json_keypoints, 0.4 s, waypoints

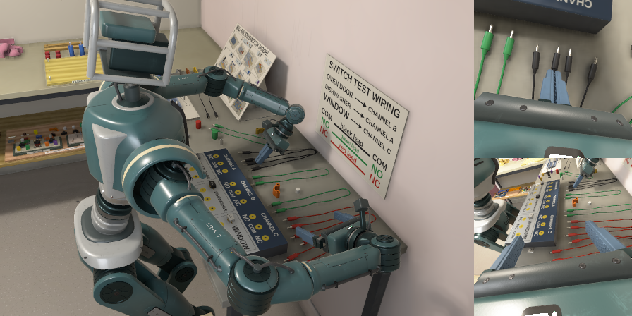R 404 -327 991, -16 92 -36, 98 17 0, 110. L 467 176 836, -57 4 -82, 7 100 0, 2. Base. Camera -98 -1016 1750, 31 76 -57, 93 -35 3
{"right": {"points": [423.6, -437.0, 1034.2, 340.1, -338.1, 991.0, 468.1, -315.4, 991.1]}, "left": {"points": [535.6, 170.8, 934.4, 467.5, 186.3, 836.3, 465.9, 164.8, 836.4]}, "base": [0.0, 0.0, 0.000]}

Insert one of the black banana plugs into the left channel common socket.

{"right": {"points": [423.7, -437.0, 1034.2, 340.1, -338.1, 991.0, 468.1, -315.4, 991.0]}, "left": {"points": [535.7, 171.0, 934.4, 468.0, 192.9, 836.2, 465.4, 158.4, 836.4]}}
